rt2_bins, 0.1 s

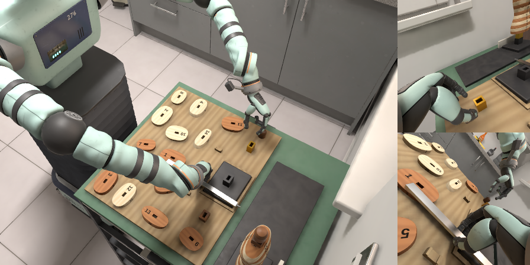R 588 -42 37, 2 0 -100, 4 100 1, 11, tips 13 28 104, 17 51 104, 4 51 105. L 637 181 82, 0 -46 -89, -100 0 0, 17, tips 13 -19 104, 13 -60 105, 5 -36 62. Base. Camera 856 -448 983, -32 48 -82, 83 55 -1

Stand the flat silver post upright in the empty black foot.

0 128 128 130 128 128 128 255 128 129 127 128 127 127 128 127 127 128 128 128 128 128 128 202 128 128 128 128 128 128 128 128 128 128 128 128
